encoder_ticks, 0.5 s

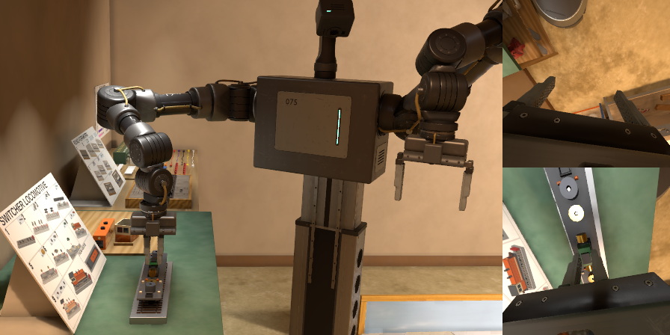R joints 90 39 -110 109 -71 -7 126, 472 -278 91, 0 0 -100, -54 84 0, 19. L joints -30 140 31 120 -58 30 155, 440 367 349, 0 0 -100, 0 100 0, 110. Torso joints 804. Base. Camera 1477 489 605, -88 -44 -21, -45 89 4
3068,2494,793,3288,1242,1971,3479,19,1707,3637,2398,3417,1385,2388,3815,110,804,0,0,2048

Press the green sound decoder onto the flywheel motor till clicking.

3053,2492,791,3275,1251,1963,3468,9,1705,3640,2399,3413,1386,2390,3815,110,804,0,0,2048
